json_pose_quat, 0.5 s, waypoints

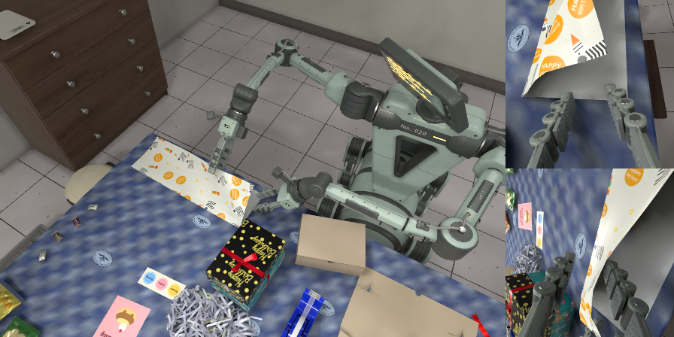R 440 -527 111, 72 -4 -70, -69 4 -72, 39. L 443 -369 28, 11 -68 -72, -99 -16 1, 40. Camera 974 -117 972, -54 -28 -79, -47 88 1
{"right": {"position": [0.440, -0.527, 0.111], "rotation": [0.269, -0.631, 0.670, -0.283], "gripper": 0.039}, "left": {"position": [0.443, -0.369, 0.028], "rotation": [0.243, 0.709, -0.600, 0.281], "gripper": 0.040}}

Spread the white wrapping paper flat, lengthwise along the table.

{"right": {"position": [0.447, -0.527, 0.118], "rotation": [0.270, -0.634, 0.667, -0.281]}, "left": {"position": [0.445, -0.397, 0.020], "rotation": [0.241, 0.707, -0.601, 0.285]}}
